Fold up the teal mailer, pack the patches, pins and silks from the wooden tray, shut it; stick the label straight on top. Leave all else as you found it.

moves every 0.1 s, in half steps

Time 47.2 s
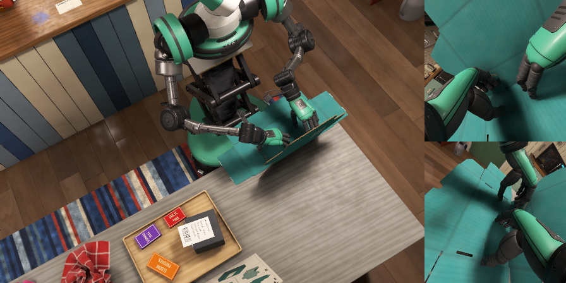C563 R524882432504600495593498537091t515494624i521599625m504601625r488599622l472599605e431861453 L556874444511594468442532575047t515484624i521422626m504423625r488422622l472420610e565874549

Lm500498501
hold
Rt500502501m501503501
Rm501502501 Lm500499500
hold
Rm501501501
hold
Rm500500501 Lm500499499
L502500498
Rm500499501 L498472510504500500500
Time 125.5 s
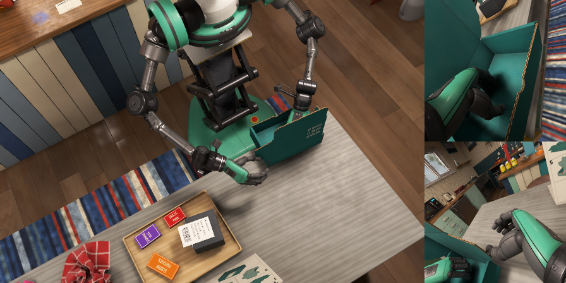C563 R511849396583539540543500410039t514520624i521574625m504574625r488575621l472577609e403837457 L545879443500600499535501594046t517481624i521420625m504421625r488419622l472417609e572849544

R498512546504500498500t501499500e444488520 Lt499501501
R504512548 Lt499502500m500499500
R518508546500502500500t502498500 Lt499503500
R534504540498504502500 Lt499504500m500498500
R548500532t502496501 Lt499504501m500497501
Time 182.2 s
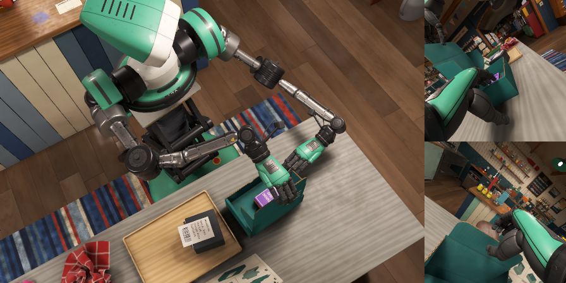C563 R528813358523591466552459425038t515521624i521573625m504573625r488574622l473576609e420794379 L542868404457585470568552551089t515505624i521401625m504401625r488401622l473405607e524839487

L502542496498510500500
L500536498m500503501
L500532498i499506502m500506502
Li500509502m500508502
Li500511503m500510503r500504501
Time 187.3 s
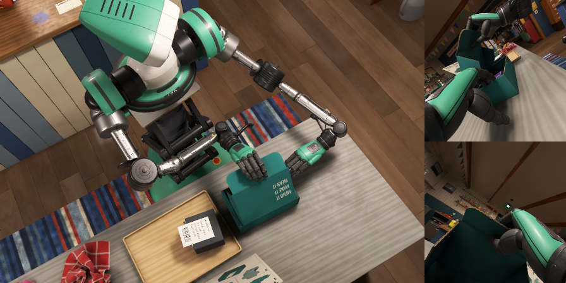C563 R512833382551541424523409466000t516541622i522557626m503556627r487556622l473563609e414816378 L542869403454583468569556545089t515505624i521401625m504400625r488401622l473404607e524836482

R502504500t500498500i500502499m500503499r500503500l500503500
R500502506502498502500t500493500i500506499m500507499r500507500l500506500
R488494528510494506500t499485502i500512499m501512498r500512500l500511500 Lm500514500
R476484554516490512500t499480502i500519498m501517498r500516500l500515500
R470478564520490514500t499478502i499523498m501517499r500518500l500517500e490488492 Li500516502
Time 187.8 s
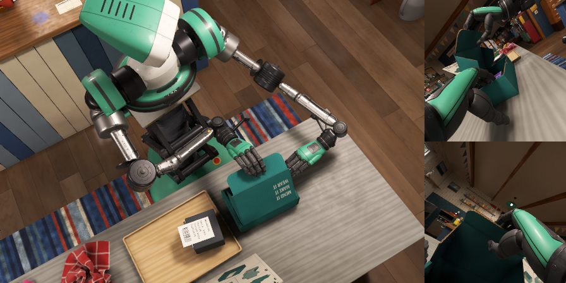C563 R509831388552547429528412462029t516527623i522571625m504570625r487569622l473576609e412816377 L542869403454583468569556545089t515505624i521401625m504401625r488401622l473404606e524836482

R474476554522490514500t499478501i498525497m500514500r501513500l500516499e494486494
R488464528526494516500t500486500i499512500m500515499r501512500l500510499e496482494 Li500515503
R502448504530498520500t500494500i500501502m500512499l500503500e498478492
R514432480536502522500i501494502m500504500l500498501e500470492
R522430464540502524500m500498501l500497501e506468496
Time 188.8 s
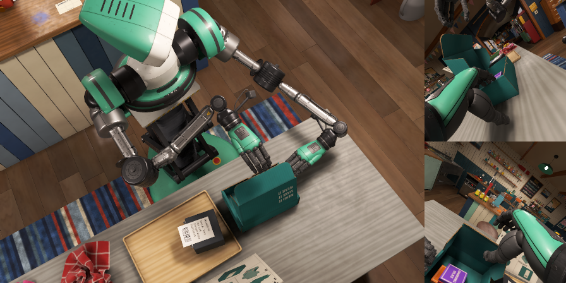C563 R510809385532587463547451426065t515507624i521587625m504587625r488587622l472589609e415805376 L542869403454583468569556545089t515505624i521402626m504401625r488401622l472404606e524836482

hold
hold
hold
R506506498 Li500514502
R508506496
Lm499513500
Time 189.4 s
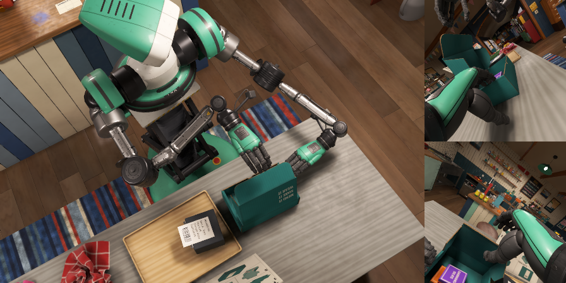C563 R510809385532587462547451427065t515507624i521587625m504586625r488587622l472589609e415805376 L542868403454583468569556545088t515505624i521402625m504402625r488401622l472404606e524836482

Li500514502
hold
hold
R534502474502506504500 L502530502i500514502
R564500450506510506500
R584500436508512508500 Lm500512501
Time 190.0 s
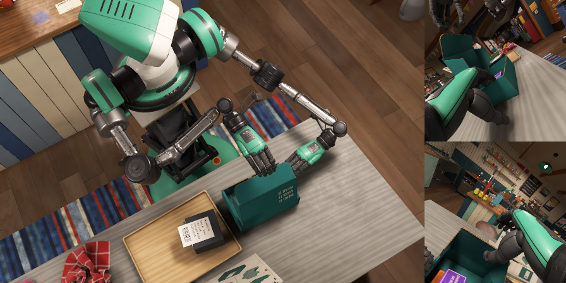C563 R514808382530587462545452425065t515507624i521587625m504586625r488587622l472589609e419804378 L542869404454583468569556545088t515505624i521402625m504402625r488401622l472403606e524836482

R584502438508514508500e554468538 Li500513502
R574508446506514508500
R560516458506512508500e550470542
R536530482506508508500e530476528
R512542504506506508500e512478512
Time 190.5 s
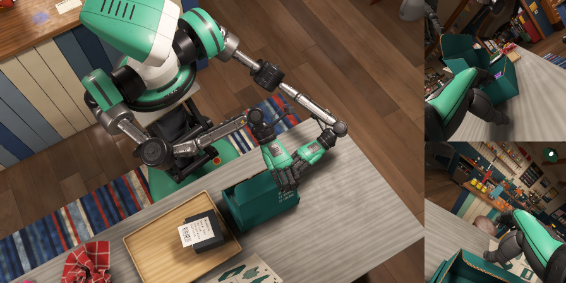C563 R531811370518592466540461417065t515507624i521587625m504586625r488587622l472589609e431797388 L542869404454583468569556545089t515505624i521401625m504401625r488401622l472403606e524836482

R494548524508504508500e500482500
R486546534510502506500e490482492 Li501514502
R484546538512500506500e492494492
R482546538512500506500e494508494
R484548540514500508500t500499500
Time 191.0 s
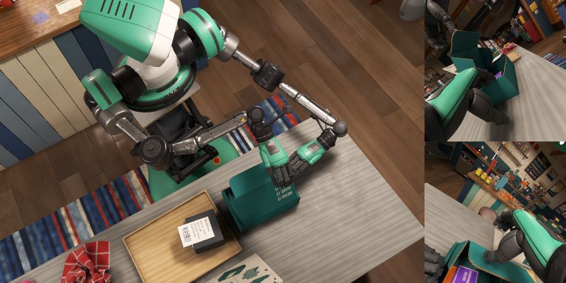C563 R528820377513595472541469414064t515508624i521587625m504586625r488587622l472589609e430795387 L542869404454583468569556545089t515505624i521401625m504401625r488401622l472403606e524836482

R486546538514500508500
R488554532514500508500
R490558526512500506500t500498500
R492562522512500506500
R494564518510500506500 Lm500513500
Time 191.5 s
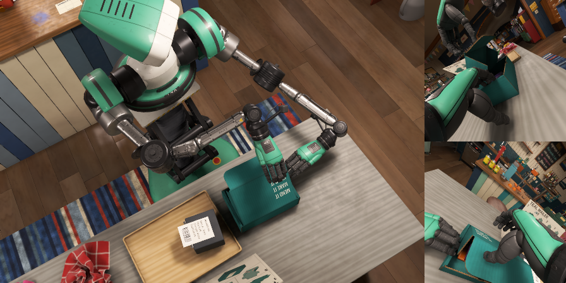C563 R523834388508598484542482411066t515506624i521587625m504586625r488587622l472589609e429802386 L542869404454583468569556545089t515505624i521402625m504401625r488401622l472403606e524836482

R496566512e496524498
R502566502e494522498
R510562480506500502500t501503500e498520500
R518552466512500504500t501505500
R516536468510500504500t501507500
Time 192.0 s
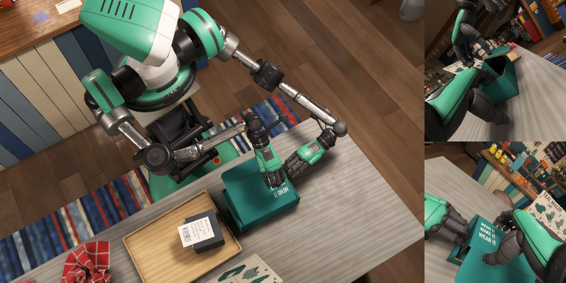C563 R522846388505599490543488410070t515501624i521587625m504586625r488587622l472589609e429808387 L542869404454583468569556545089t515505624i521402625m504401625r488401622l472403606e524836482

Rt501508500 Lm500513501
Rt501505500
Ll500498499
Rt500501501 Li500514502
hold
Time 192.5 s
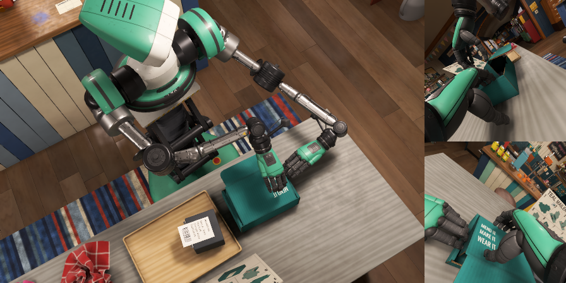C563 R524849386504600493543491410062t516510624i521587625m504586625r488587622l472589609e429808387 L542869403454583468569556545089t515505624i521402625m504401625r488401622l473403606e524836482

R504500498498500500500t499504500i500496500m500497500r500498500l500497500
R502468502488500494500t499509500i500490500m500492500r500492500l500492500
R498432508476498488500t499511500i500487500m500488500r500489500l500488500
R496410512470496484500t500510500i500488500m500488500r500488500l500489500
R494410516470494484500t500502500i500498500m500499500r500494500l500495500e492454488 Li500514503m500514501
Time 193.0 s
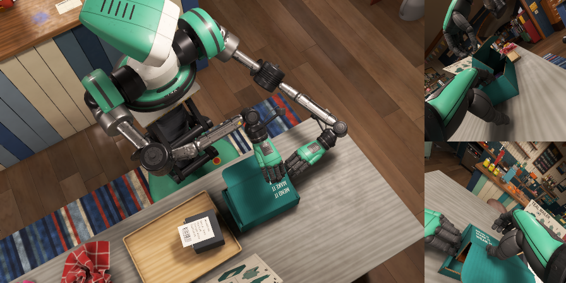C563 R523837387511597479543477413038t515521625i521574625m504575625r488576622l472577609e428804385 L542869403454583468569556545089t515505624i521402625m504401625r488401622l473403606e524836482

R490422522470492482500t501514497i499493499m500497499r500494500l500496500e488458486
R484438530468488482500t502527491i499486497m500493498l500497500e484466484
R472460546468484480500t504535486i499480495m500489497e480480482
R462478560468480480500t499489503i500503502m500500501e478486482
R456496568468474478500i501510503m500502502e474494480 Li500515502
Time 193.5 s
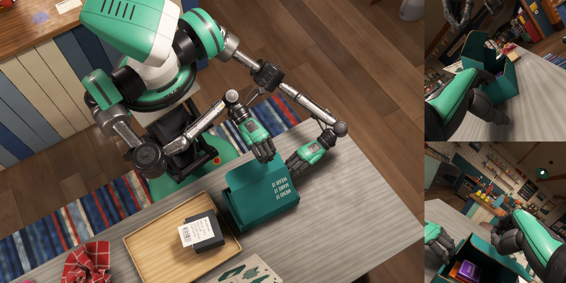C563 R517821398534583455546444431011t516540620i520563624m504569624r488570622l472572609e424797381 L542869404454583468569556545089t515505624i521401626m504401625r488401622l473403606e524836482

R456512570470470480500e476496482
R456532572470470480500e486502490 Li500515501
R460544566472474482500i500501500e498508500
R476536544482484490500e502504500
Re502500500 Li500513501
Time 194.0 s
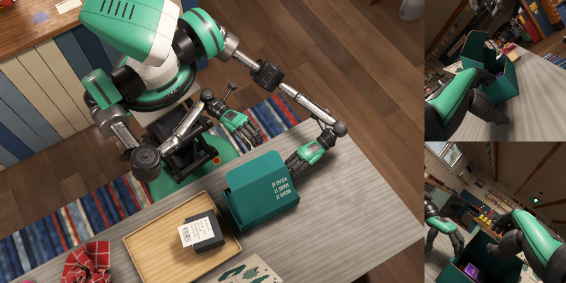C563 R508826412555566448548425455032t515523625i521570625m504570625r488570622l472572609e421797379 L542868403454583468569556545088t515505624i521402625m504402625r488401622l473403606e524836482

hold
hold
R504506498500500500500
Li500513502
hold
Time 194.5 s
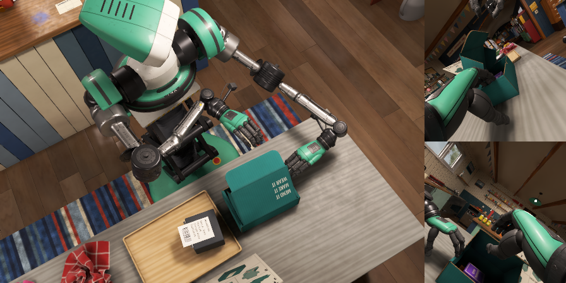C563 R508826413555565448548424455032t515523625i521570625m504570625r488570622l472572609e421797379 L542869403454583468569556545088t515505624i521402625m504402625r488401622l473403606e524836482

hold
R510514472492504486500t500507500i500495500m500495500r500494500l500495500 Li500513502
R516522448484510470500e496532500 Lm499513500
R520528438480518464500t500506500i500495500m500495500r500494500l500495500e500560506
R520528446482522466500t500505500i500495500m500495500r500494500l500494500e504574512 Li500512503m499513501
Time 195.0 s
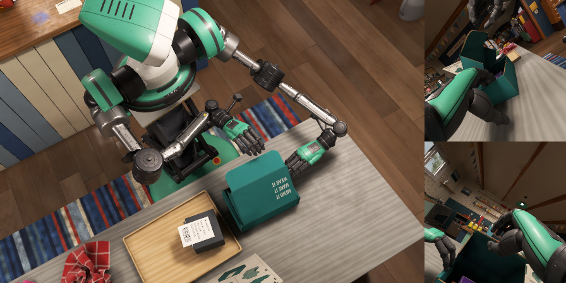C563 R510829403561548437529413461020t515530625i521565625m504565625r488564622l472567609e421803380 L542869403454583468569556545088t515505624i521402625m504402625r488401622l473403606e524836482

R524528444490512474500t500505500i500495500m500495500r500494500l500494500e486572504
R526528440496498482500t500505500i500495500m500495500r500494500l500494500e466558490 Lm500512501
R518518454498494490500t500506500i500495500m500494500r500494500l500494500e468532488
R508512478500496496500t500506500i500495500m500494500r500494500l501494500 Li500514502
Rt500506500i500494500m500494500r500494499l501494500 Lm500514501
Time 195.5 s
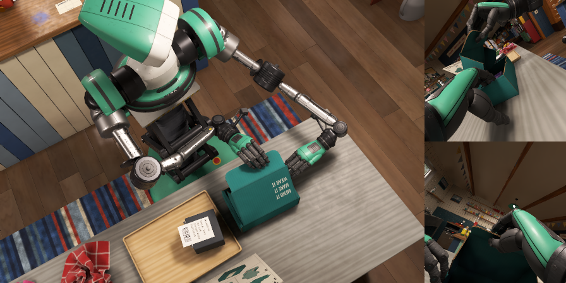C563 R514832394565539435518409463003t515538625i521557626m504556626r488555622l472557610e417815379 L542869404454583468569556545089t515505624i521401626m504401625r488401622l473403606e524836482

Rt500506500i500494500m500494500r500498499l500495500
Rt500503499m500499499r500498499l500496500
Rt502517494i499494497m500496498r500497499l500497500 Li500514501
Rt504530485i499487493m501493495r501496498
Rt506539478i498482490m501490494r501494498l501497499
